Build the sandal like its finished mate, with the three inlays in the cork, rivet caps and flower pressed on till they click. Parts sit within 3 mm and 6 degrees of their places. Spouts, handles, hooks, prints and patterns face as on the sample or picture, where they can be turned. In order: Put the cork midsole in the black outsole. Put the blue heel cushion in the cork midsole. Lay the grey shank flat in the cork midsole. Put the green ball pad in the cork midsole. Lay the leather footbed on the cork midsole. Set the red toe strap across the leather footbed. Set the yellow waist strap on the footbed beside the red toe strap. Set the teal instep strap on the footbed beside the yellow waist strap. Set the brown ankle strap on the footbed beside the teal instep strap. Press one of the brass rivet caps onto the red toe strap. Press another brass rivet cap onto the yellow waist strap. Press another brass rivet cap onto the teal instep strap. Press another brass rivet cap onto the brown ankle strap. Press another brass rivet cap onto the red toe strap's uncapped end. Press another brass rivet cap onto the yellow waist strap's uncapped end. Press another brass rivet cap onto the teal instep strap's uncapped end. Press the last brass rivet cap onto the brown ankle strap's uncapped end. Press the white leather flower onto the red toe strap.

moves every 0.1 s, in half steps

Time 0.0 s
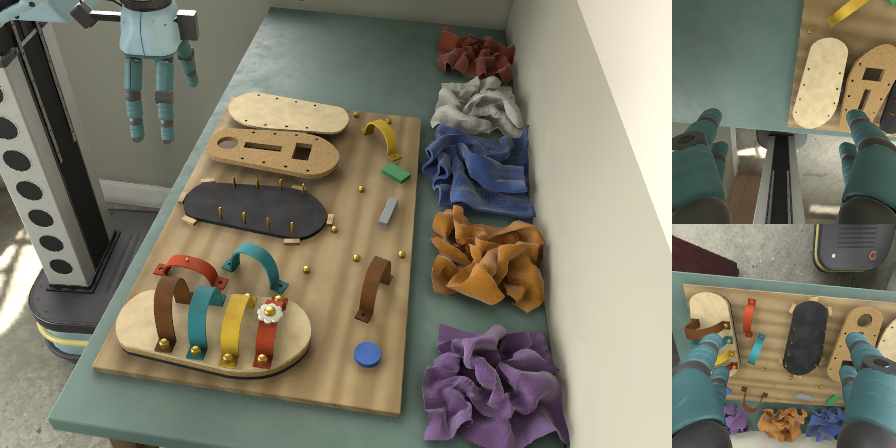C543 R449604414500600500505500600112t519434631i519566631m481566631r481434631e379577397 L484602515500600500495500400112t519566631i519434631m481434631r481566631e452559584

R497498503 L497498503
B501497500
B503491499
B505482497
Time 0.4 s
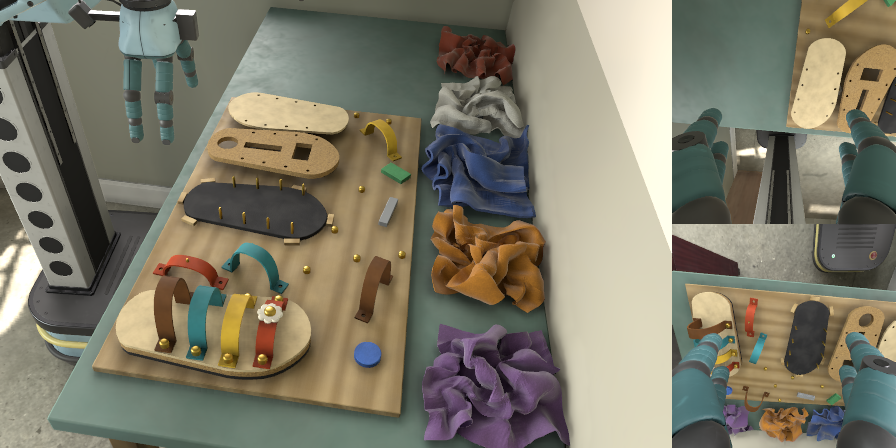C543 R449604412500600500505500600112t519434631i519566631m481566631r481434631e380577395 L485601513500600500495500400112t519566631i519434631m481434631r481566631e452559582

B508473495
B511464494
B513457493
B515451493
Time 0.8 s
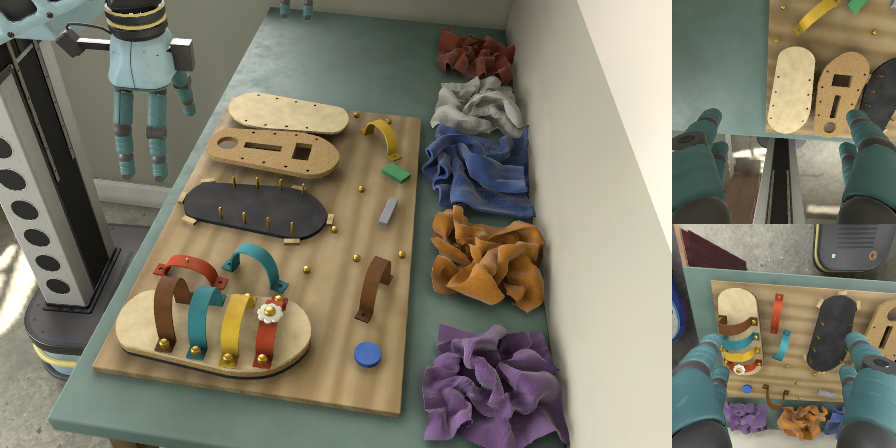C543 R451604393500600500507500600112t519434631i519566631m481566631r481434631e381577380 L489601494500600500493500400112t519566631i519434631m481434631r481566631e457559565

B516447492
B517444491
B517442491
B517441491
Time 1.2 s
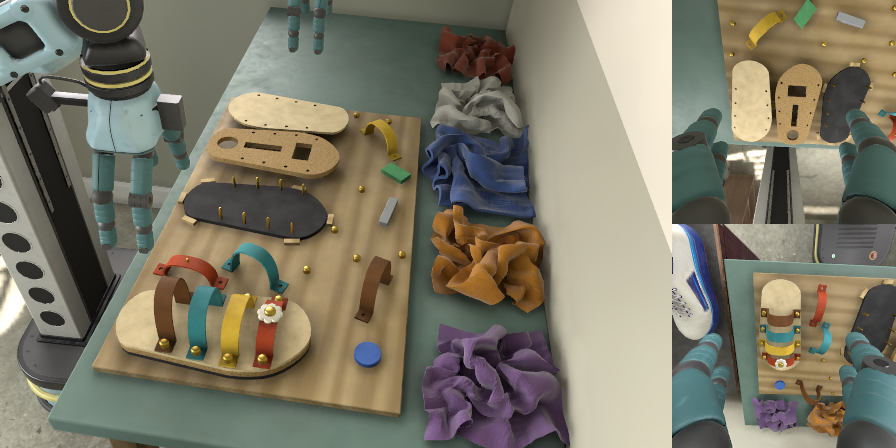C543 R453604365500600500510500600112t519434631i519566631m481566631r481434631e383577354 L494601465500600500490500400112t519566631i519434631m481434631r481566631e464559538

B517442491
B517445491
L499500504 B515449492
B513454493
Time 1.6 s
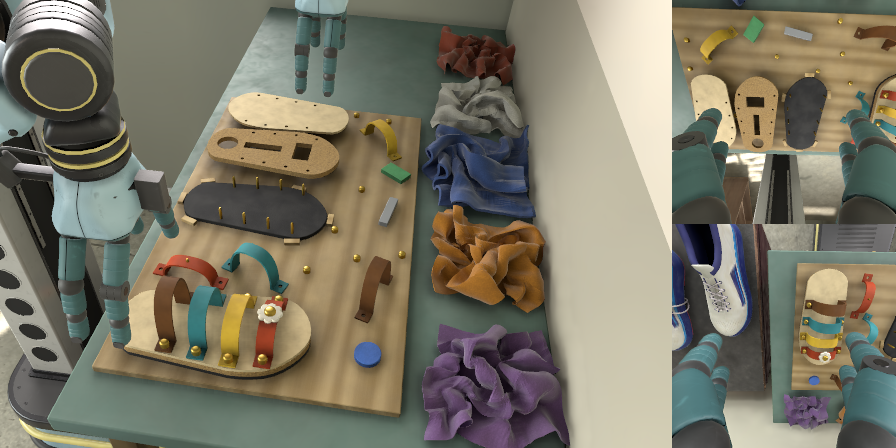C543 R455605339500600500512500599112t519434631i519566631m481566631r481434631e385577329 L498602437500600501488500401112t519566631i519434631m481434631r481566631e470559511

B512461494
B510468495
B507476496
B504485498
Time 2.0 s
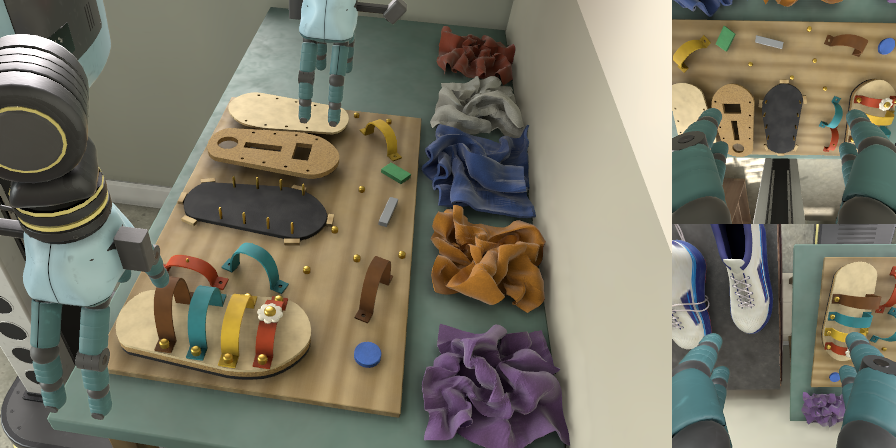C543 R455605324500600501514500599112t519434631i519566631m481566631r481434631e385577314 L500602422500600501486501401112t519566631i519434631m481434631r481566631e474559495

hold
hold
hold
hold
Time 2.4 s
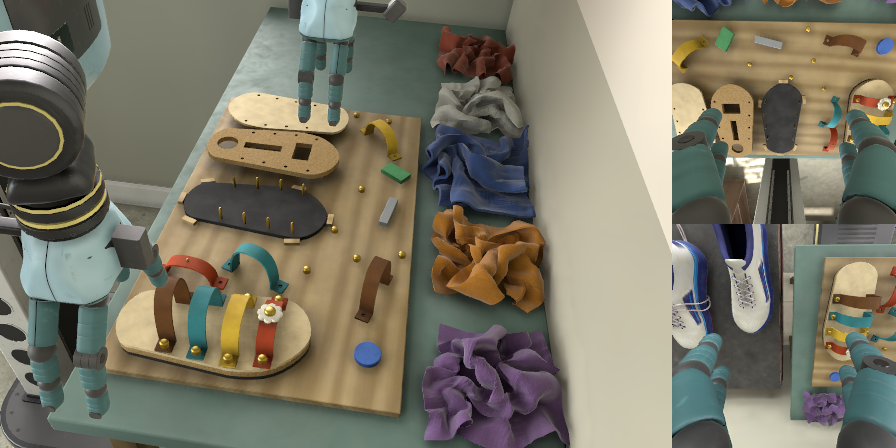C543 R455604325500600500514500599112t519434631i519566631m481566631r481434631e385577313 L500601423500600500486500401112t519566631i519434631m481434631r481566631e474559493

hold
hold
hold
hold
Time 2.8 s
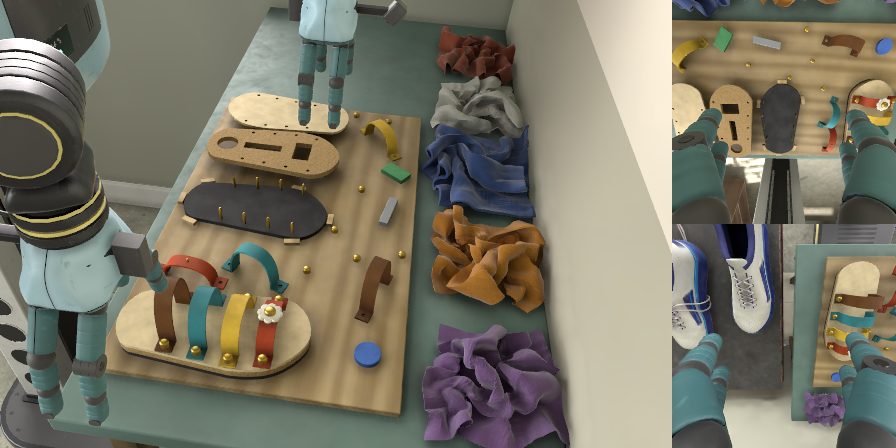C543 R455605324500600500514500599112t519434631i519566631m481566631r481434631e385577313 L500602421500600500486500401112t519566631i519434631m481434631r481566631e474559493

hold
hold
hold
E502500
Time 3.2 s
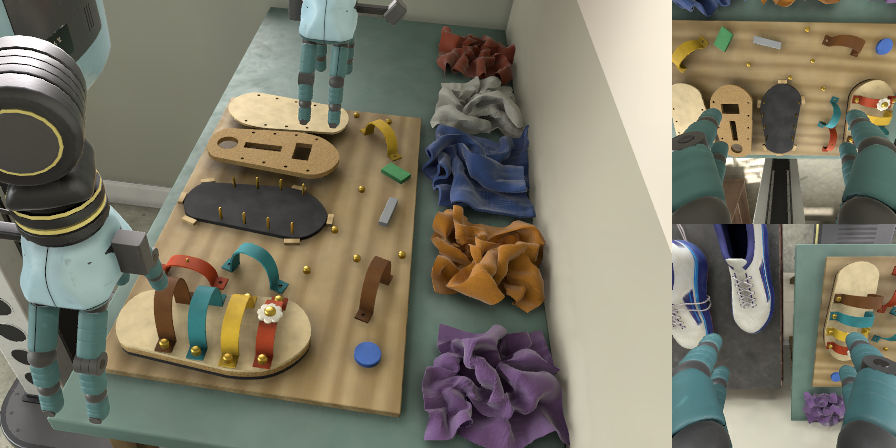C543 R455604324500600500514500599112t519434631i519566631m481566631r481434631e385577313 L500602422500600500486500401112t519566631i519434631m481434631r481566631e474559493

E519502
E548504
E582507
E606508
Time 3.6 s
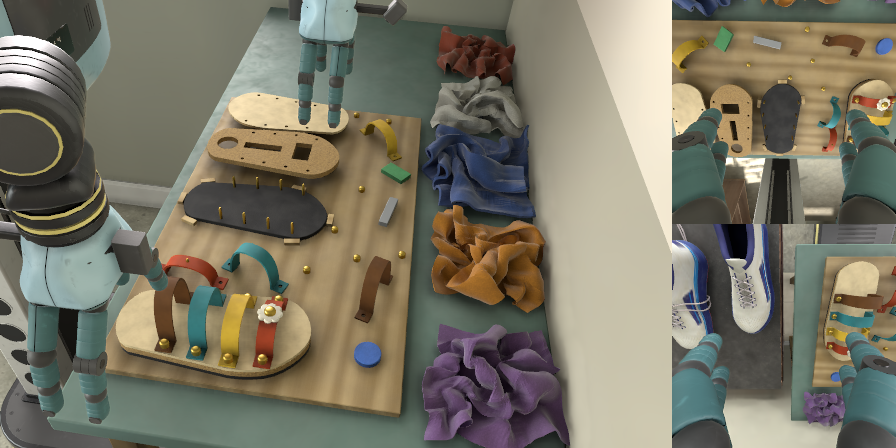C543 R455604324500600500514500599112t519434631i519566631m481566631r481434631e385577313 L500602422500600500486500401112t519566631i519434631m481434631r481566631e474559493

E613509
E601508
E571506
hold
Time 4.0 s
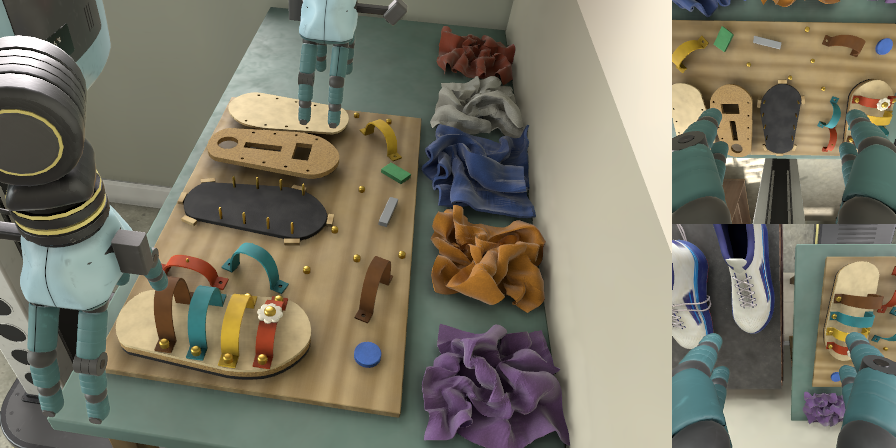C543 R455604324500600500514500599112t519434631i519566631m481566631r481434631e385577313 L500602422500600500486500401112t519566631i519434631m481434631r481566631e474559493

hold
hold
hold
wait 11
Rt500501500i500499500m500499500r500501500 L497500505t500499500i500501500m500501500r500499500
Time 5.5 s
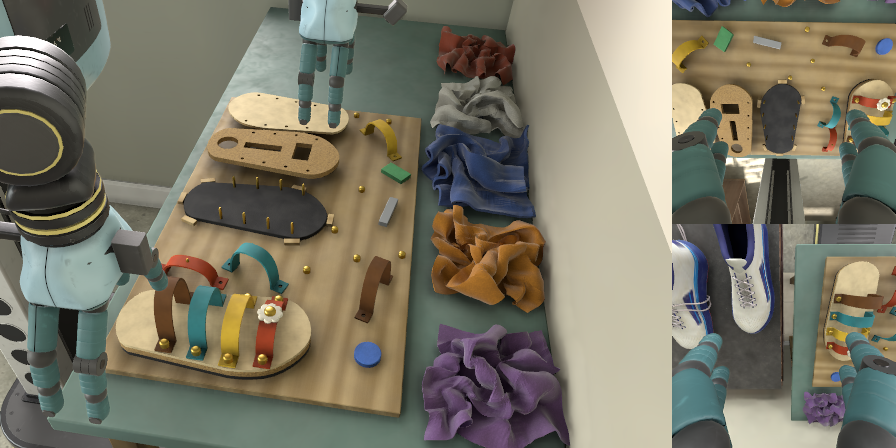C543 R455604324500600500514500599112t519434631i519566631m481566631r481434631e385577313 L500602422500600500486500401112t519566631i519434631m481434631r481566631e474559493

Rt500512500i500488500m500488500r500512500 L486512516t500497501i500505502m500505502r500495502
L474526530t500489504i500518505m500518505r500482505
Rt500511499i500489499m500489499r500511499 L456544550t500496501i500506502m500506502r500494502
Rt500511499i500490499m500490499r500510499 L443560566t500489502i500517503m500517503r500483503
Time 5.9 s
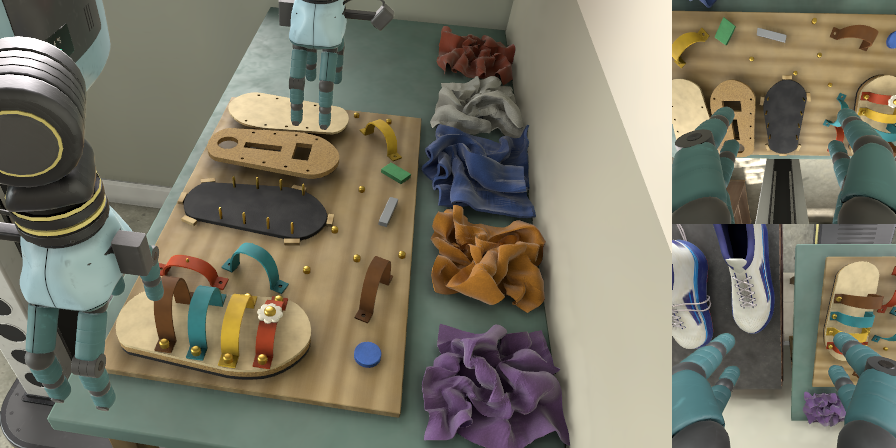C543 R455604324500600500514500599089t519448631i519553631m481553631r481447631e385577313 L496606426500600500486500401098t519559633i519444634m481444634r481556634e474560498

Rt500512496i500489498m500489498r500511498 L432572578t500483502i500527502m500527502r500473502
Rt500513489i500488492m500488492r500512492 L427578583t500502499i500496499m500496499r500503499
Rt500517483i500485486m500485486r500515486 L425582583t500511496i500483495m500483495r500517495
Rt500513485i500484483m500484483r500516483 L424584581
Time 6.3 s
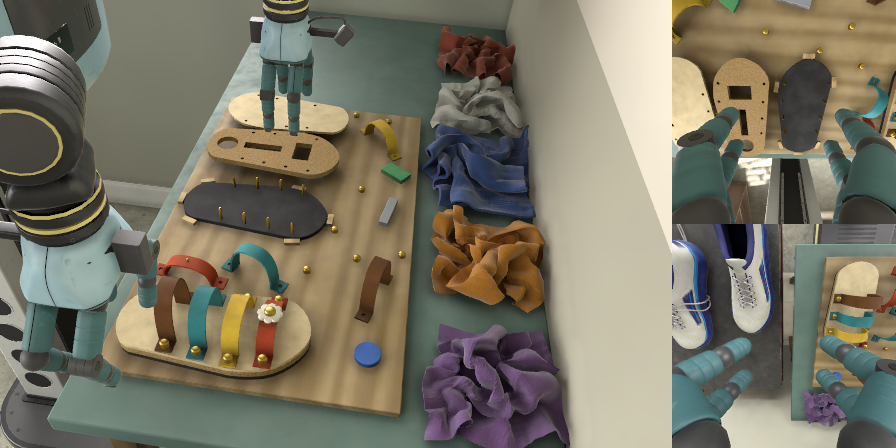C543 R455604324500600500514500599053t519467618i519537622m481537622r481463622e385577313 L485619439501600500486500401098t519559632i519445634m481445634r481555634e474565513

Rt500501500i500495499m500495499r500505499 L426586581
Rt500508498i500485494m500485494r500515494 L428586581
Rt500503499i500498499m500498499r500502499 L428588581t500501500
Rt500511493i500487492m500487492r500513492 L430588578
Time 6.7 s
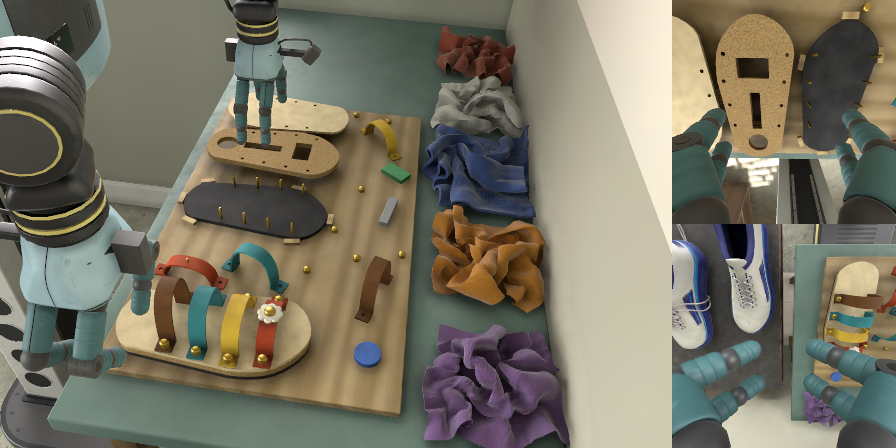C543 R455604324500600500514500599036t519474614i519526616m481526616r481474616e385577313 L474633452500600500486500401109t519563631i519438631m481438631r481562631e470572527

Rt500513491i500481488m500481488r500519488 L433584572
Rt500499499i500502499m500502499r500498499 L440576563
Rt500498499i500503497m500503497r500497497 L451562553500502500500
Rt500490503i500513502m500513502r500487502 L461548542e477514536
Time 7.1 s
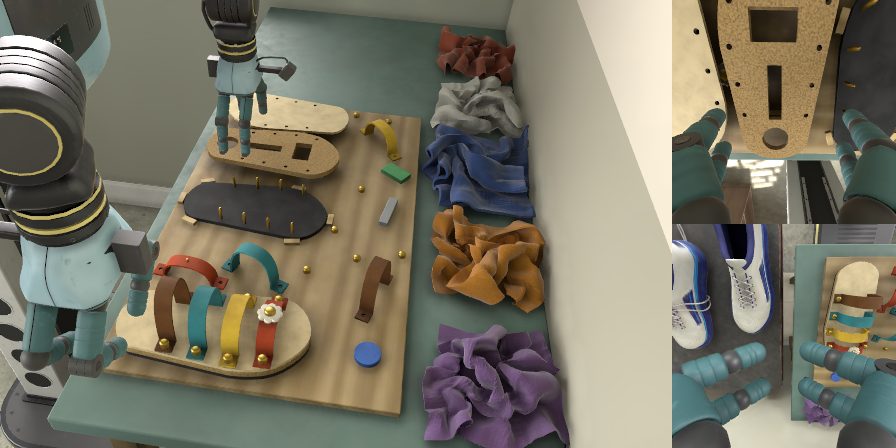C543 R455604324500600500514500599027t519478610i519521611m481521611r481479611e385577313 L465645462500600500486500401109t519563631i519437631m481437631r481562631e465578536

L476528528
L486514514
hold
hold
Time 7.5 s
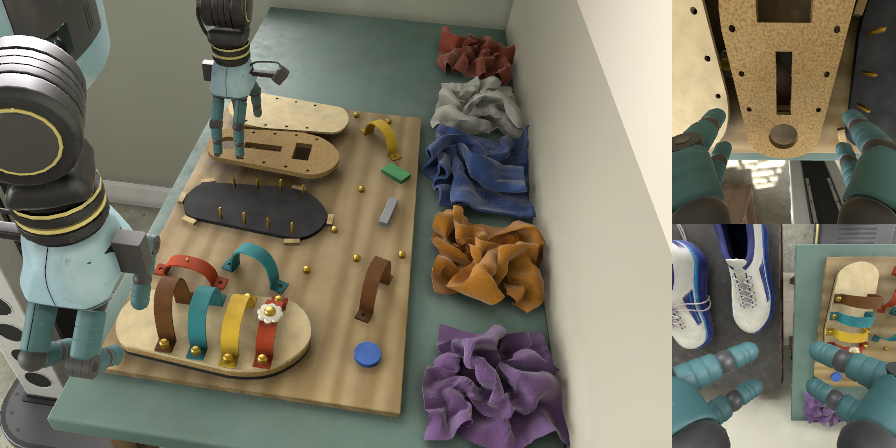C543 R455604324500600500514500599039t519472612i519528612m481528612r481472612e385577313 L462648464500600500486500401109t519563631i519437631m481437631r481562631e463578539

hold
hold
hold
R497498505
R497496505 L498500502
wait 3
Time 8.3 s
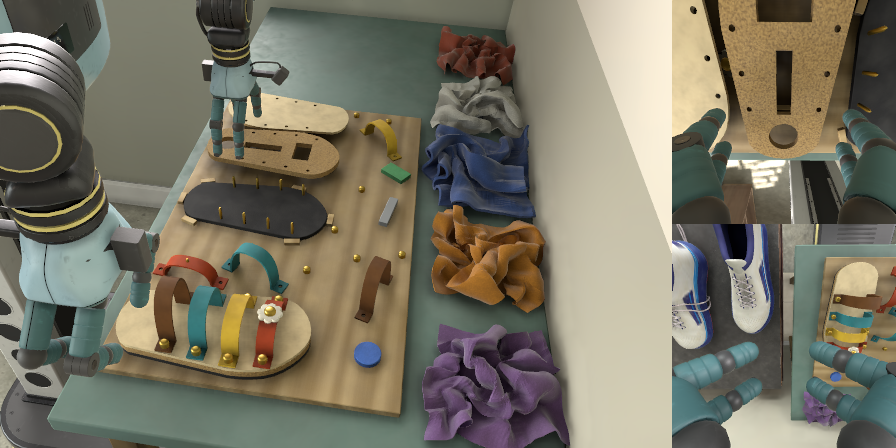C543 R455604324500600500514500599040t519472612i519528612m481528612r481472612e385577313 L462648464500600500486500401109t519563631i519437631m481437631r481562631e463578539

L498508502
L500516500
L500524500500498500500
L498526500
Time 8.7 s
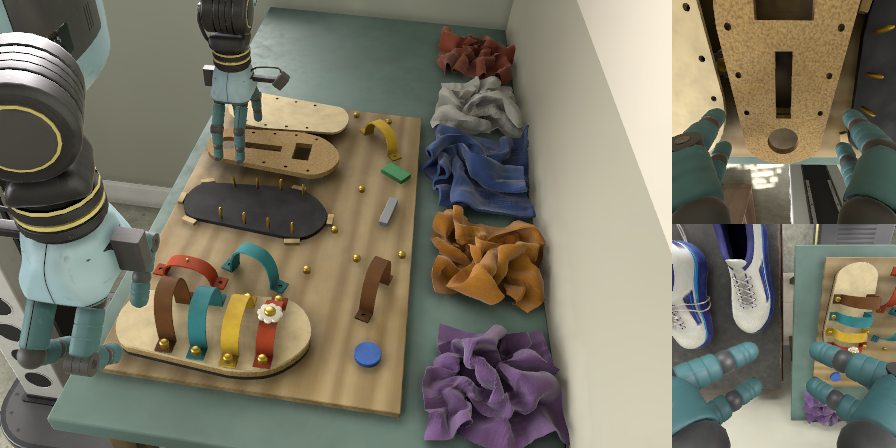C543 R455604324500600500514500599040t519472612i519528612m481528612r481472612e385577313 L462651464500600500486500401109t519563631i519437631m481437631r481562631e463579539

L498522502
L498518500
L497512496
L497508492
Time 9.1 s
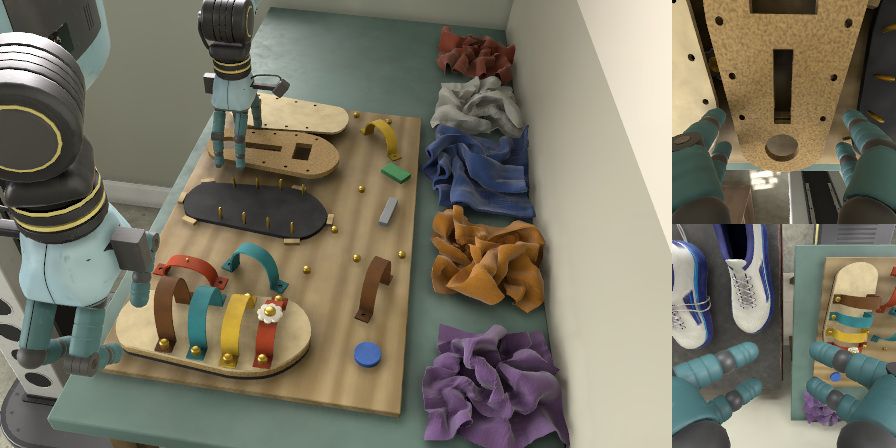C543 R455604324500600500514500599040t519472612i519528612m481528612r481472612e385577313 L462654464500600500486500401109t519563631i519437631m481437631r481562631e464581538

L497506494
L497508496
L498510500
L498510500
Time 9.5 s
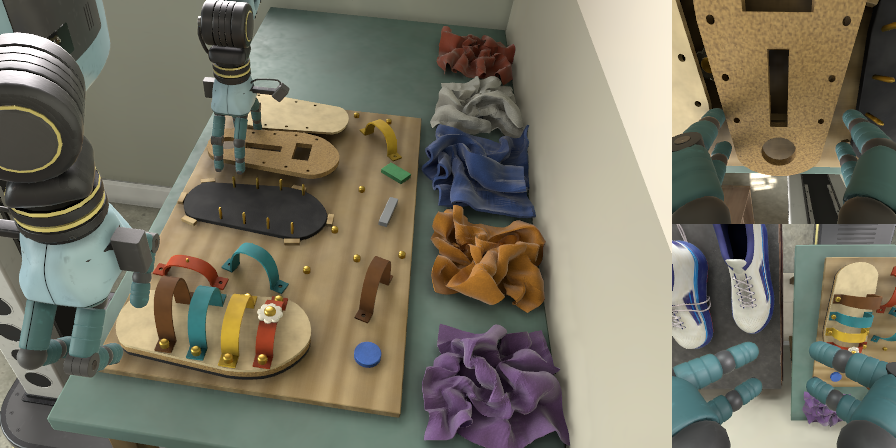C543 R455604324500600500514500599040t519472612i519528612m481528612r481472612e385577313 L462655463500600500486500401109t519563631i519437631m481437631r481562631e464582537

hold
hold
hold
hold
Lt500488500i500512500m500512500r500488500
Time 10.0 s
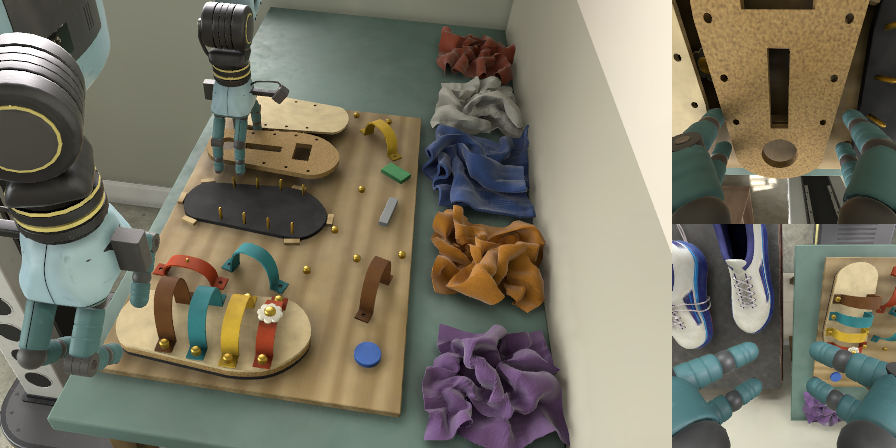C543 R455604324500600500514500599040t519472612i519528612m481528612r481472612e385577313 L462656463500600500486500401108t519562631i519438631m481438631r481562631e464582537

Lt500495502i500507502m500507502r500493502
Lt500497500i500503500m500503500r500497500
Li500498499m500503499r500497499
Lt500502499i500498499m500502499r500498499
Lm500503500r500497500
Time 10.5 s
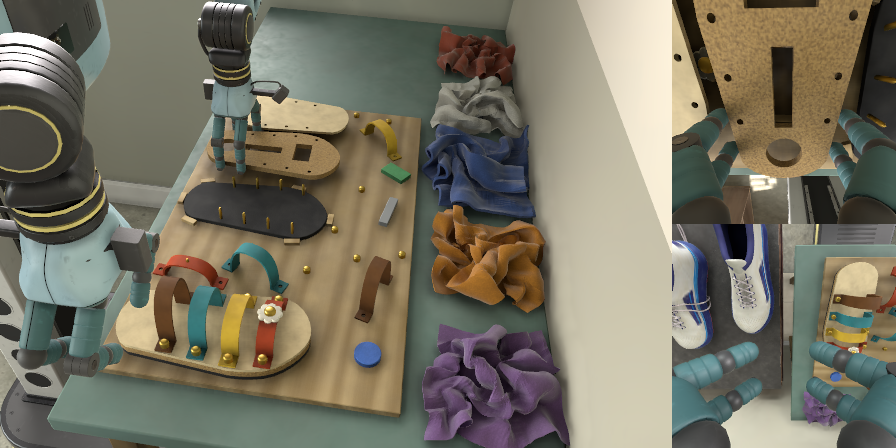C543 R455604324500600500514500599040t519472612i519528612m481528612r481472612e385577313 L462656463500600500486500401101t519559631i519441631m481446631r481554631e464582537

Lt500497500i500505501m500503500r500497500
Lt500489502i500516503m500514502r500486502
L498500502t500482502i500526502m500524501r500476501
Lt500482501i500529501m500527500r500472500
L498490502t500483501
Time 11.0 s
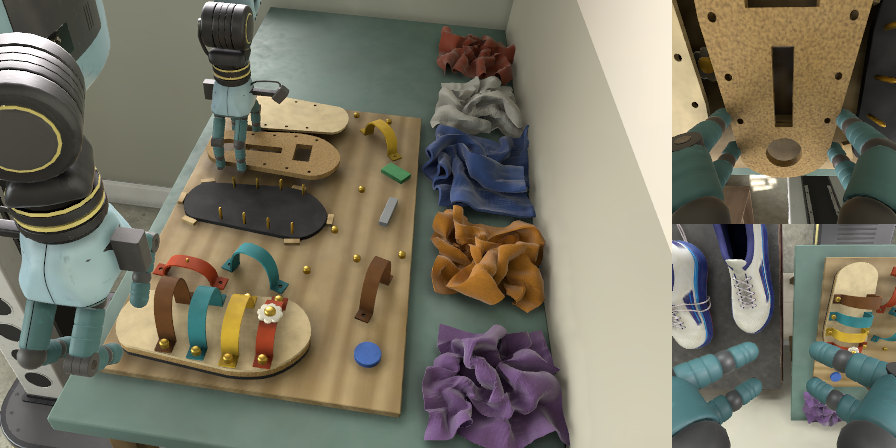C543 R455604324500600500514500599040t519472612i519528612m481528612r481472612e385577313 L462656463500600500486500401093t519554632i519445632m481449632r481551632e464582537

L498470500
L495452480
L491446447
L486458413
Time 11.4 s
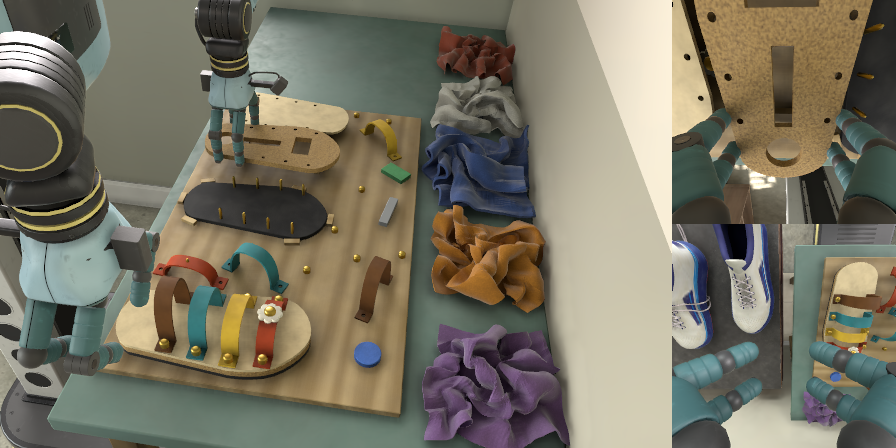C543 R455604325500600500514500599040t519472612i519528612m481528612r481472612e385577313 L462650460500600500486500401093t519554631i519445632m481449632r481551632e466580534

L483476389e555496387
R498500500 L480496384e549502376
L481510390498502500500
L481520406
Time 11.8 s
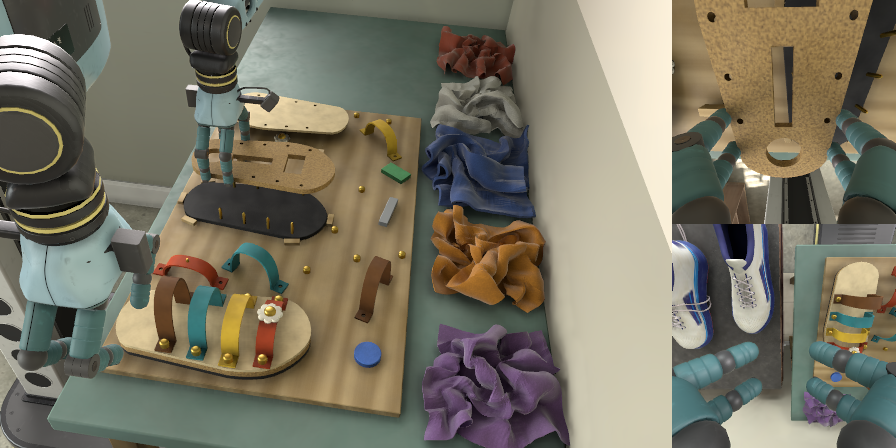C543 R455604324500600500514500599040t519472612i519528612m481528612r481472612e385578313 L459648442500600501486501401093t519554631i519445632m481449632r481551632e474580515

L486520425
L489516449
L494510473
L496504488
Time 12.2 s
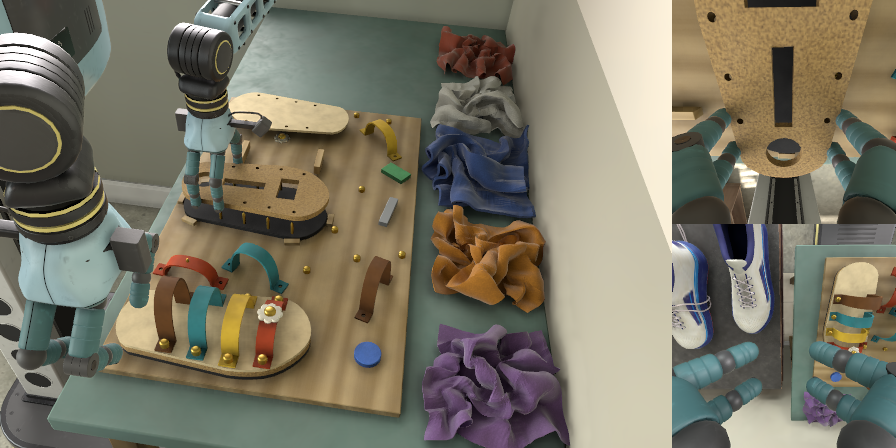C543 R455604324500600500514500599040t519472612i519528612m481528612r481472612e385578313 L457651431500600501486501401093t519554631i519445632m481449632r481551632e476582504

hold
hold
hold
L498502502498502498500
L496506503
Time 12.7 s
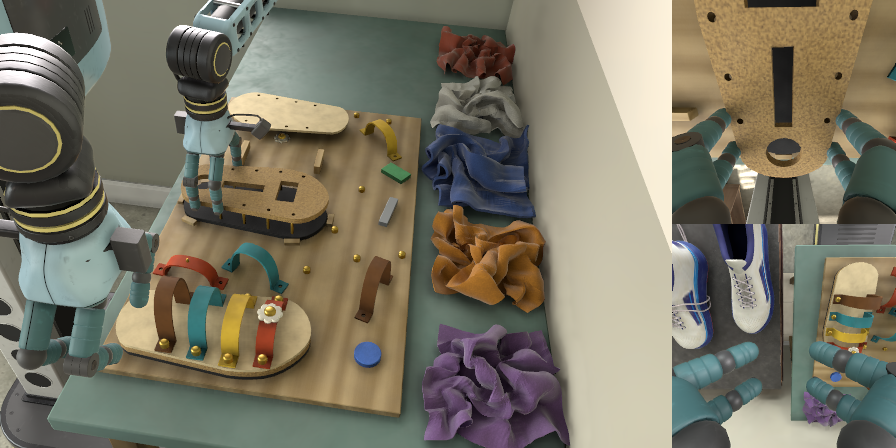C543 R455604324500600500514500599040t519472612i519528612m481528612r481472612e385578313 L457651431500600500485500401093t519554631i519445632m481449632r481551632e476583504

L496508503
L496510503
L498512500
L498514500
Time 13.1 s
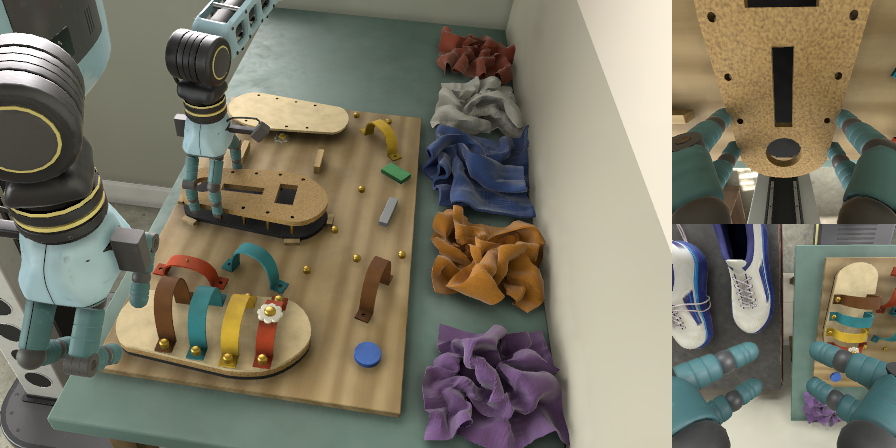C543 R455604324500600500514500599040t519472612i519528612m481528612r481472612e385578313 L457653431500600499485499401093t519554631i519445632m481449632r481551632e476584504

L498516502
L498518502
L498518502
L498518502
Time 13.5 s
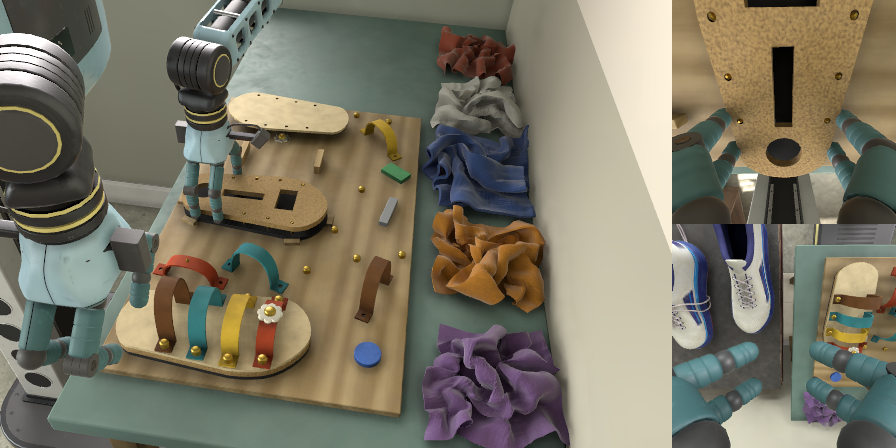C543 R455604324500600500514500599040t519472612i519528612m481528612r481472612e385578313 L457656431500600499485499401093t519554631i519445632m481449632r481551632e476585504

L498514502
L498512502
hold
hold
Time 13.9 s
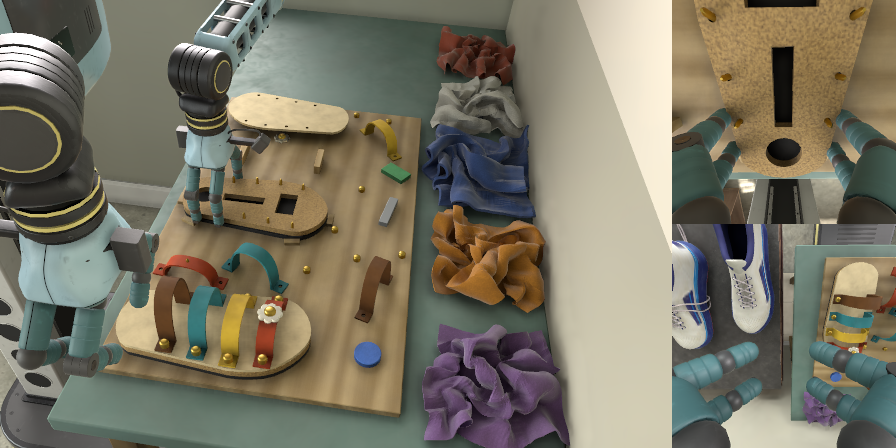C543 R455604324500600500514500599040t519472612i519528612m481528612r481472612e385578313 L457658431500600500485500401093t519554631i519445632m481449632r481551632e476586503

hold
Lt500492501i500514502m500513501r500487501
Lt500501500i500501500m500500501r500500501
Lt500502500i500498500m500498500r500502500
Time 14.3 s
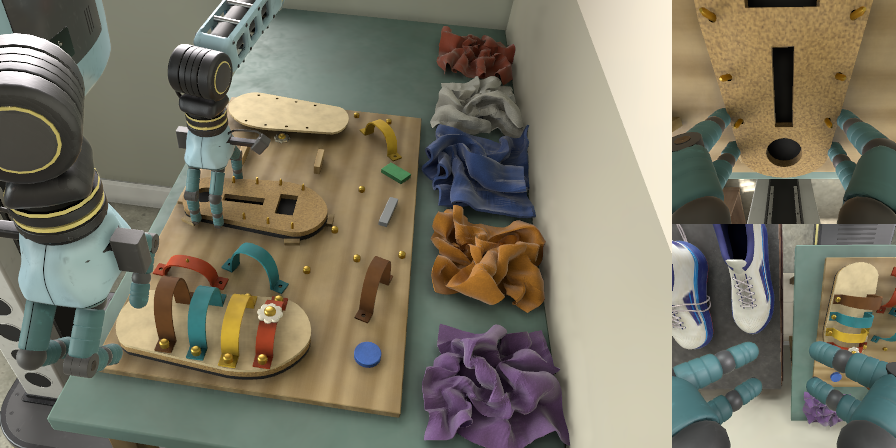C543 R455604324500600500514500599040t519472612i519528612m481528612r481472612e385578313 L457658431500600500485500401096t519556631i519444631m481449632r481553632e476586503

Lt500504500i500496500m500496500r500504500
Lt500509500i500491500m500487500r500511500
Lt500510500i500492500m500483499r500513499
Lt500506500m500485498
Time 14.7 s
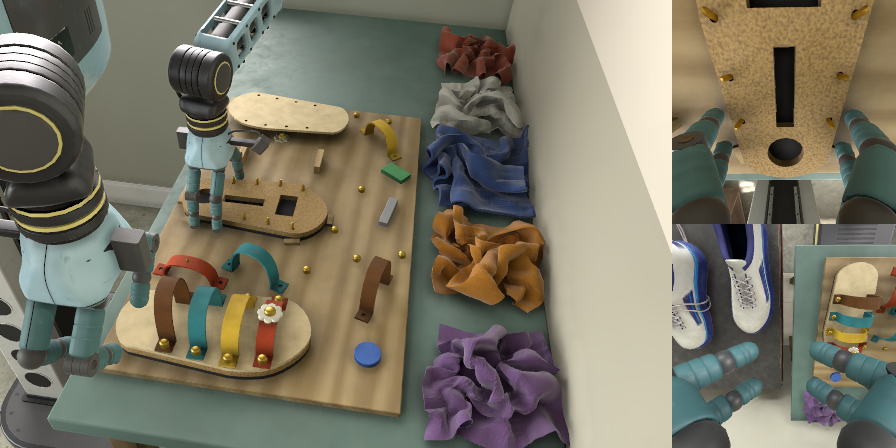C543 R455604324500600500514500599040t519472612i519528612m481528612r481472612e385578313 L457658431500600500485500401112t519566631i519435631m481435632r481564632e476586503

Lm500494499
L498488500500502500500m500501500r500501500
L498468502
L515452506500492500500
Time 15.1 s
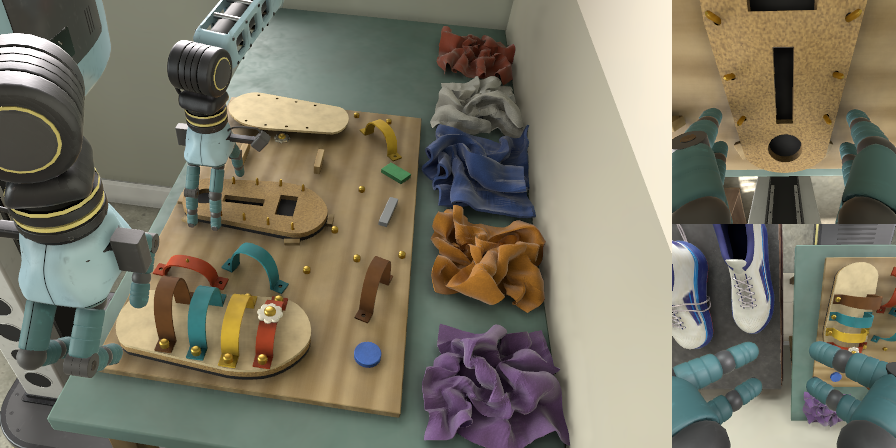C543 R455604324500600500514500599040t519472612i519528612m481528612r481472612e385578313 L457656431500600499484500401112t519566631i519434631m481434631r481567631e476585503

L542446514500476500500
L576450524500460500500
L601460530500450500500
L618468536500444500500
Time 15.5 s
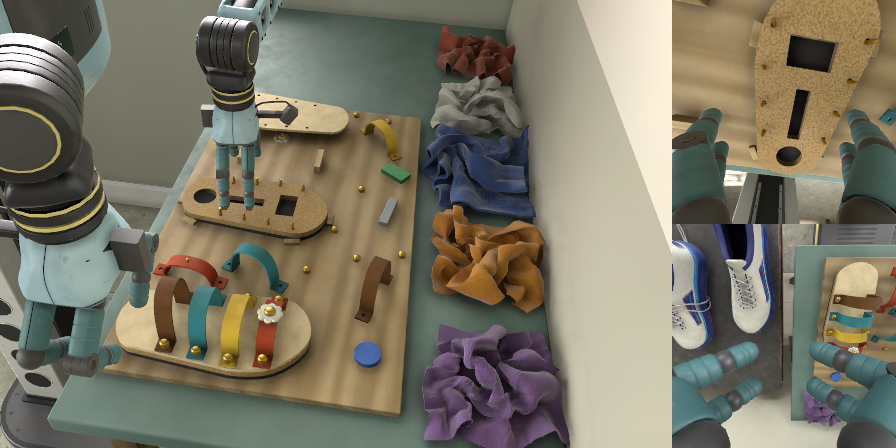C543 R455604324500600500514500599040t519472612i519528612m481528612r481472612e385578313 L469648434500600499506499400112t519566631i519434631m481434631r481567631e476582509

L624472537500440500500
L627476539500438500500
L627480539500438498500
L629484539500438498500
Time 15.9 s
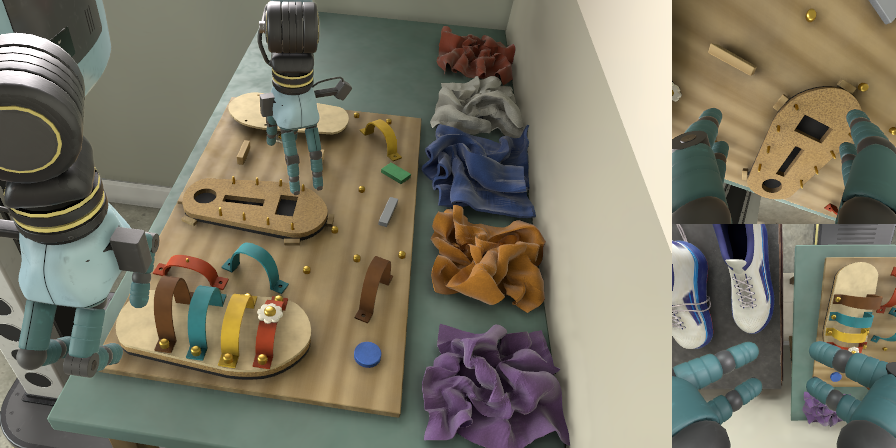C543 R455604324500600500514500599040t519472612i519528612m481528612r481472612e385578313 L490644440500600499539500408112t519566631i519434631m481434631r481567631e475580514

L629486539500438498500
L629490539500440498500
L629494539500440498500
L629496539500440498500
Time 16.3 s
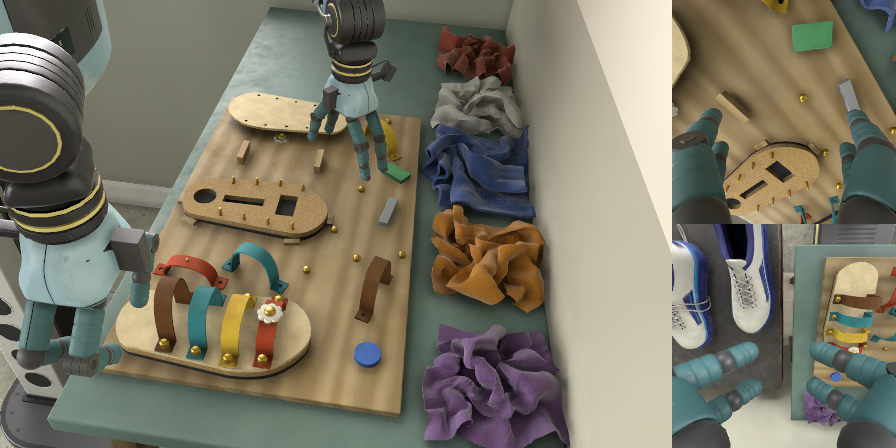C543 R455604324500600500514500599040t519472612i519528612m481528612r481472612e385578313 L512643446500600499568500427112t519566631i519434631m481434631r481567631e475580514

L629498539500438498500
L622500538502440498500
L614502535502446498500
L597502529502454498500
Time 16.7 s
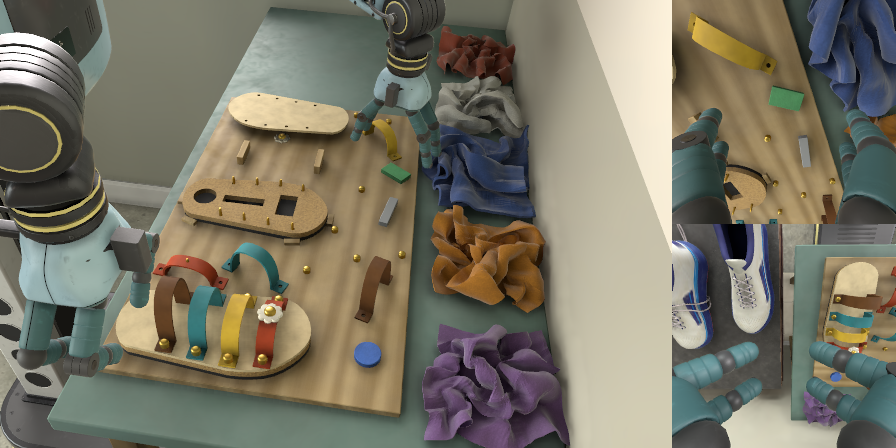C543 R455604324500600500514500599040t519472612i519528612m481528612r481472612e385578313 L532643452499600500588501452112t519566631i519434631m481434631r481567631e476581506

L578502524500462498500
L555502517500474498500
L530500510500484498500
hold
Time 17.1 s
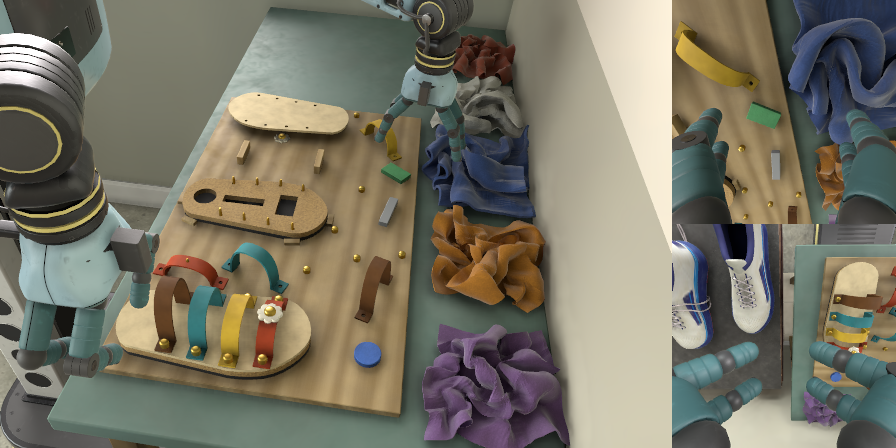C543 R455604324500600500514500599040t519472612i519528612m481528612r481472612e385578313 L540643454499600499594501466112t519566631i519434631m481434631r481567631e476582497

hold
hold
L498500502
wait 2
R498502500502502500500
